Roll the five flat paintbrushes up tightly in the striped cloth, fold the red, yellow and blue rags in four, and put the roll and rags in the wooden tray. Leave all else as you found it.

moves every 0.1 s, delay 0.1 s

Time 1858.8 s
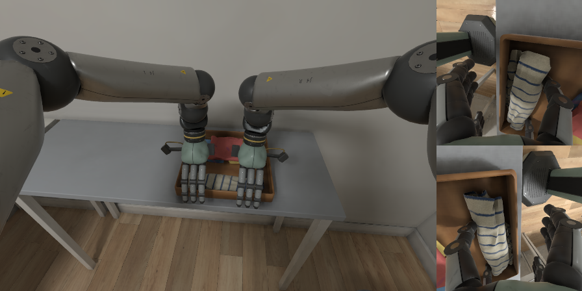C541 R523628351493595471494470405119t500431645i523567647m500567647r477567647e569528312 L487628354503596471506529595118t500569645i523433647m500433647r477433647e439530322

hold
L500499498
R500499498
hold
hold
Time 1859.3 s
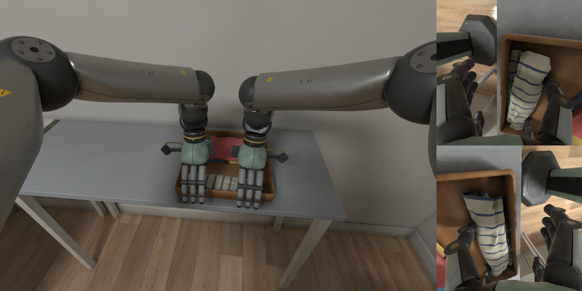C541 R522629351493595471494470405119t500431645i523567647m500567647r477567647e569528312 L487628354503596471506529595118t500569645i523433647m500433647r477433647e439530322

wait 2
L500500498
R500499498 L500500497
R500499497 L500499497
R500499496 L500499496
R500499496 L500499495
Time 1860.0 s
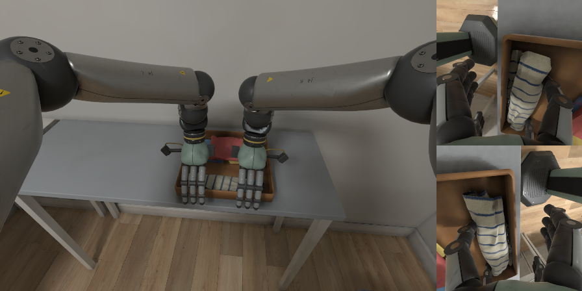C541 R522629350493595471494470405119t500431645i523567647m500567647r477567647e569528312 L487628354503596471506529595118t500569645i523433647m500433647r477433647e439530322

R500499496 L500499496
R500500495 L499499496
R500500495 L499499495
R500499496 L500499495
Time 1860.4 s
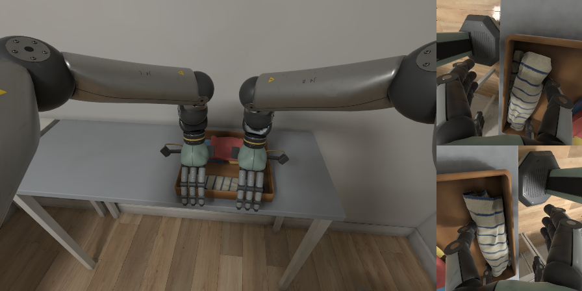C541 R522629349493595471494470405119t500431645i523567647m500567647r477567647e570528312 L487628352503596471506529595118t500569645i523433647m500433647r477433647e437530321

R500499496 L500499496
R500499496 L500499496
hold
R500499498 L500500497
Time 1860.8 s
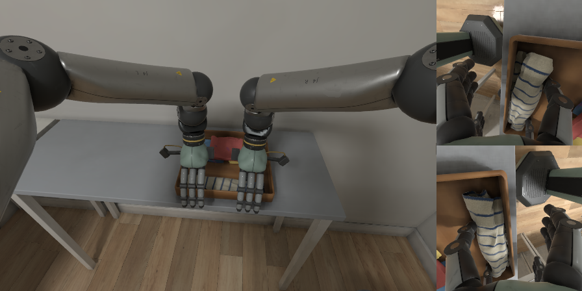C541 R522629348493595471494470405119t500431645i523567647m500567647r477567647e571527312 L487628351503596471506529595118t500569645i523433647m500433647r477433647e436530321

R500500498
hold
L500499499
Lt500500499
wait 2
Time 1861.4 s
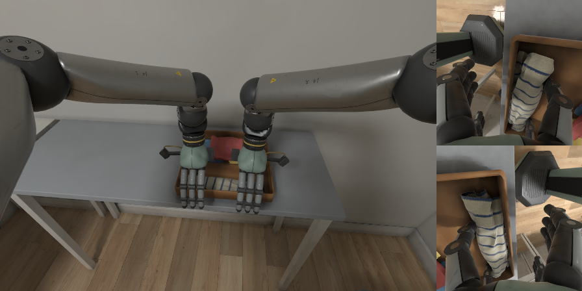C541 R522629348493595471494470405119t500431645i523567647m500567647r477567647e571527311 L487628351503596471506529595118t500569645i523433647m500433647r477433647e436530321

hold
R500499498 L500499498
L500499497
R500499497 L500499497
L500499497
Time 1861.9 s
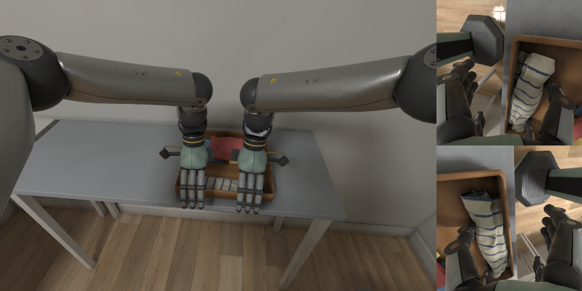C541 R522629347493595471494470405119t500431645i523567647m500567647r477567647e572527311 L487628350503596471506529595118t500569644i523433647m500433647r477433647e436530321

R501499497 L500499497
R501499497 L500499497
R500499497t500501500 L500499497t500499501
L500499497
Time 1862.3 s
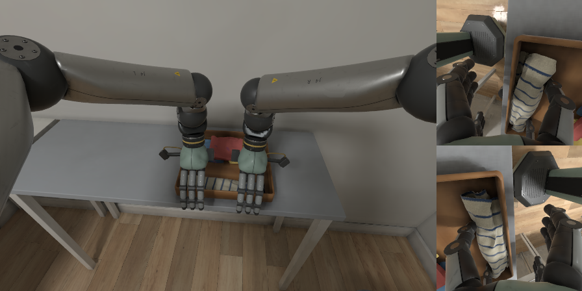C541 R522629347493595471494470405119t500431645i523567647m500567647r477567647e572527311 L487628349503596471506529595118t500569644i523433647m500433647r477433647e435530321

R500499497 L500500497
L500500496
R500500497 L500499496
L500499497
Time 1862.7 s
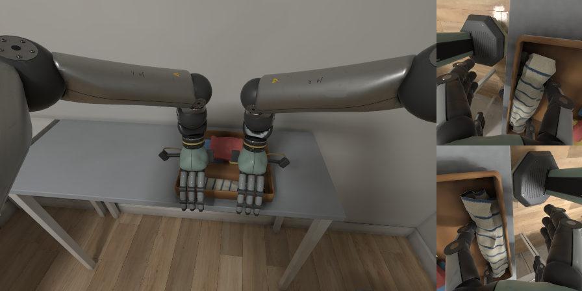C541 R522629346493595471494470405118t500431645i523567647m500567647r477567647e573527311 L487628349503596471506529595118t500569645i523433647m500433647r477433647e434530321

hold
R500499498 L500499498
L500499498
hold
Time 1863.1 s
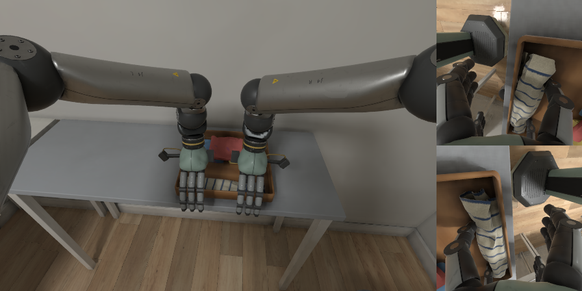C541 R522629346493595471494470405118t500431645i523567647m500567647r477567647e573527311 L487628348503596471506529595118t500569645i523433647m500433647r477433647e434530321

hold
hold
Lt500499500
hold
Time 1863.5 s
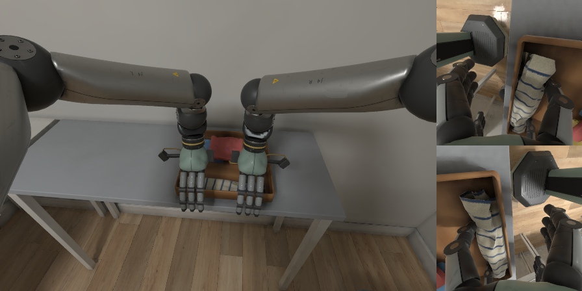C541 R522629346493595471494470405118t500431645i523567647m500567647r477567647e573527311 L487628348503596471506529595118t500569645i523433647m500433647r477433647e434530321

hold
Lt500499500
R500499499 L500499499
R500499500 L500499500
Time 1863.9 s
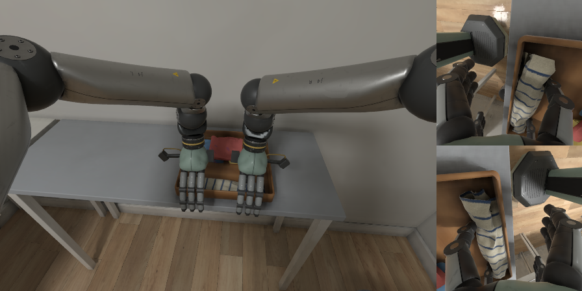C541 R522629346493595471494470405118t500431645i523567647m500567647r477567647e573527311 L487628348503596471506529595117t500568645i523433647m500433647r477433647e434530321

R501499502 L500499502
R501499504 L500499504
R501499505 L501499506t500501500
R501499506 L501499506
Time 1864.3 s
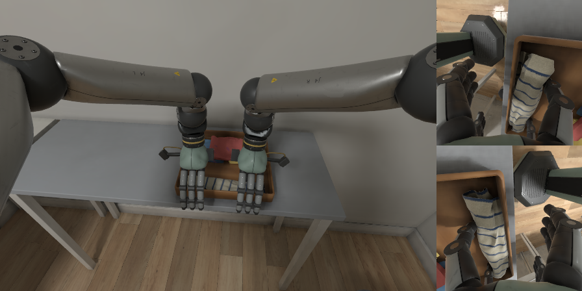C541 R522629347493595471494470405118t500431645i523567647m500567647r477567647e572527311 L487628350503596471506529595117t500568645i523433647m500433647r477433647e435530321

R501498506 L500498506
R500498506 L500497506
R500497506 L501497506
R501496505 L501496506
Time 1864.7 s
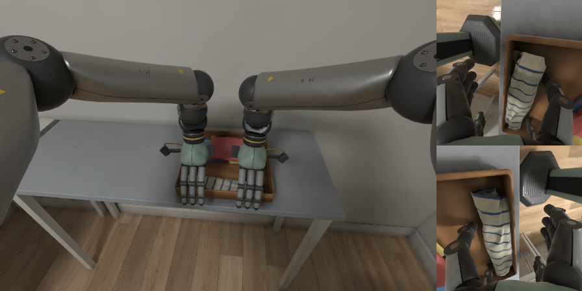C541 R522628350493595471494470405118t500431645i523567647m500567647r477567647e569528312 L487627353503595470506529595118t500569645i523433647m500433647r477433647e438530321

R502495505 L501496506
R501495505 L501495505
R500494504 L500494503
R500494503 L499493503
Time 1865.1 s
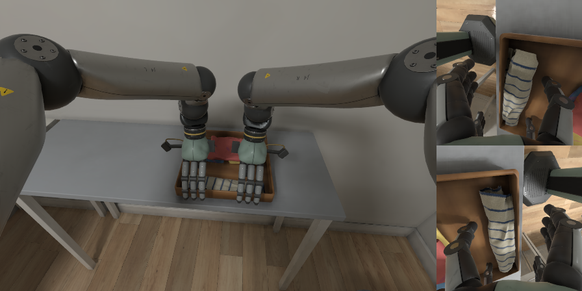C541 R523626353493595471494470405118t500431645i523567647m500567647r477567647e567527312 L487626356503595470506529595118t500569645i523433647m500433647r477433647e440530321

R501493502 L500493502500499500500
R501492501 L501492501
R500492501 L501492501
R500492501 L500492501
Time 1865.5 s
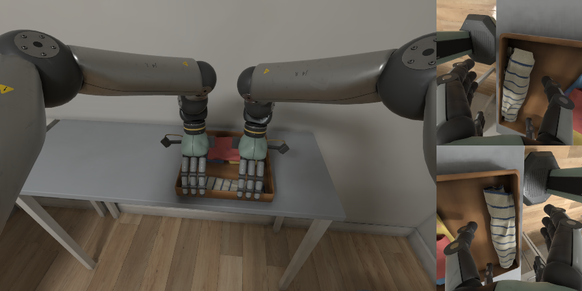C541 R523623355493595471494470405118t500431645i523567647m500567647r477567647e566526311 L487623357503595470506530595118t500569645i523433647m500433647r477433647e441528321

R500492501 L500492501
R501492501 L500492501
R501493501 L500493501
R500493501 L500493501
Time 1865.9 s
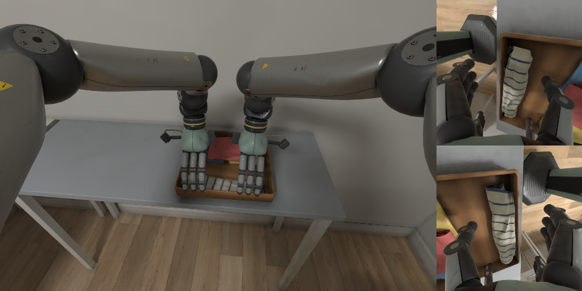C541 R523620356493595471494471405118t500431645i523567647m500567647r477567647e564525311 L487620358503595470506529595118t500569645i523433647m500433647r477433647e443527321

R500493500 L500493501
R501493500 L500493501e508493497
R501495500 L500495500e508493497
L500497499e507496498
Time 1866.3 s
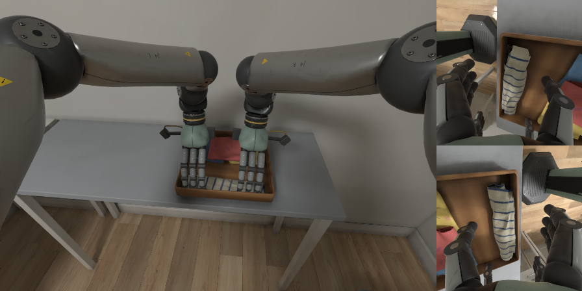C541 R523617357493595471494471405118t500431645i523567647m500567647r477567647e563523310 L487617359503595470506529595118t500569645i523433647m500433647r477433647e444524320

R500499499
L500499499
hold
hold
R501497498t500496500i500504500m500504500r500504500 L500497498t500503500i500496500m500496500r500496500
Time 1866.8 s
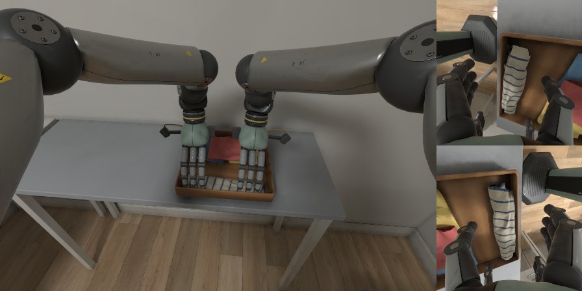C541 R523617357493595471494470405118t500431645i523567647m500567647r477567647e563523310 L487616359503595470506529595118t500569645i523433647m500433647r477433647e445522319

R501493498t500493500i500507500m500507500r500507500 L499493499t500507500i500493500m500493500r500493500
R502487498 L498487499t500506500
R503482498 L497481499
R506477497 L494477498
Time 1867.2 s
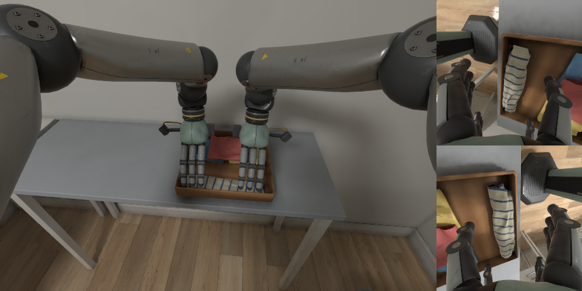C541 R523614357493595471494470405126t500425645i523574647m500574646r477574647e563521309 L487614359503595470506529595126t500575645i523426647m500426646r477426647e445521318

R508475496 L491476498
R512477496 L487478498
R515481495 L483480497e497483491
R518484494 L479484497e494483491
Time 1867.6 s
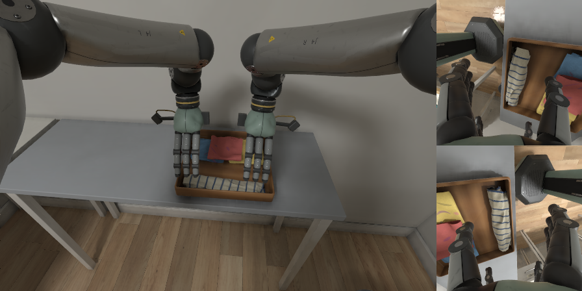C541 R527605356493595471494471405126t500424645i523574647m500574647r477574647e564515307 L483604359503596471506529595126t500576645i523426647m500426646r477426647e443515316

R519486493 L477486497
R520487493 L476487496
R520488493 L477487497
R520488493 L476487497
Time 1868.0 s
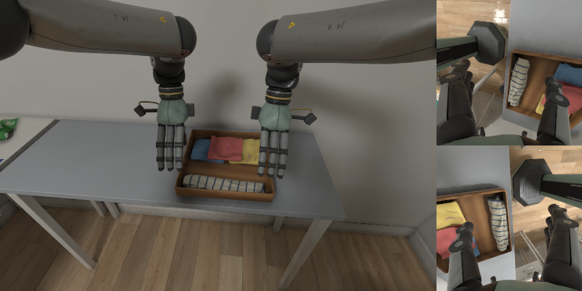C541 R535599354493595471494471405126t500424645i523574647m500574647r477574647e570510304 L474598359503596471506529595126t500576645i523426647m500426646r477426647e438508312

R520487493 L477487497
R521487493500500500500 L476487496
R520487493 L477487496
R520488493 L477487497
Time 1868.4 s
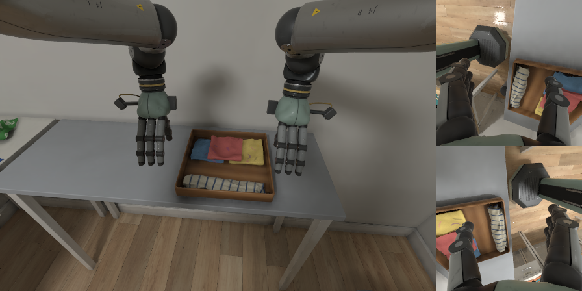C541 R544593352493596471494471405126t500424645i523574647m500574647r477574647e576505300 L463593358503596471506529596126t500576645i523426647m500426646r477426647e433504308

R520487494 L477487497
R520487494 L477487497
R519488493 L477487497
R518489493 L479488497
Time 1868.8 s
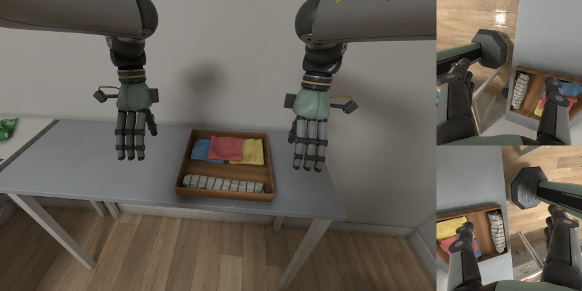C541 R553588350493596471494471405126t500424645i523574647m500574647r477574647e580502296 L453587357503596471506529595126t500576645i523426647m500426646r477426647e429501305

R516490494 L482490497
R511493496 L488494497
R506496497 L493497497500500500500
R503498498
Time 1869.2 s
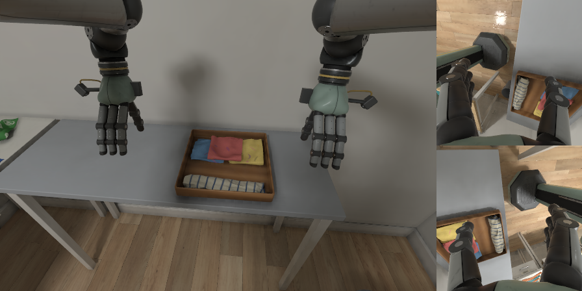C541 R559584348493596471494471405126t500424645i523574647m500574647r477574647e582499293 L446583356503596471506529596126t500576645i523426647m500426646r477426647e426500303

hold
hold
hold
hold
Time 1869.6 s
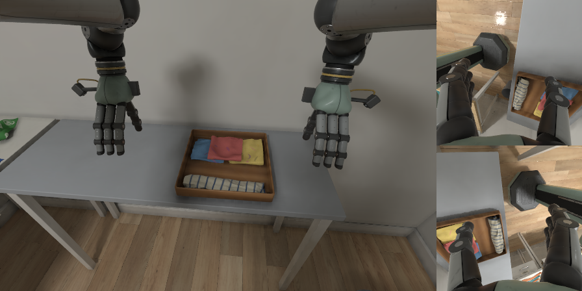C541 R560583348493595471494471405126t500424645i523574647m500574647r477574647e582498293 L445583356503596471506529596126t500576645i523426647m500426646r477426647e426500303

hold
hold
hold
hold
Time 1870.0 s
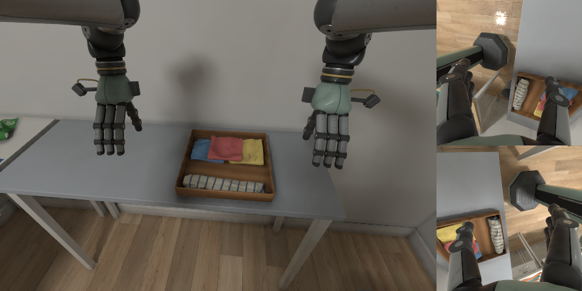C541 R560583348493595471494471405126t500424645i523574647m500574647r477574647e582498293 L445583356503596471506529596126t500576645i523426647m500426646r477426647e426500303

hold
hold
hold
hold
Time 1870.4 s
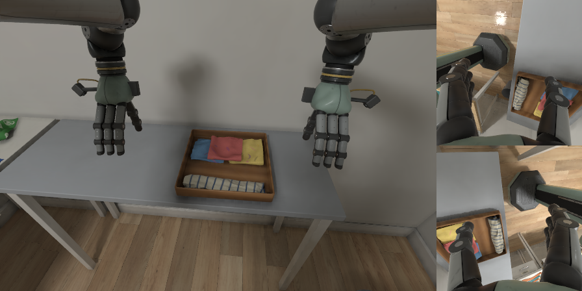C541 R560583348493595471494471405126t500424645i523574647m500574647r477574647e582498293 L445583356503596471506529596126t500576645i523426647m500426646r477426647e426500303

done
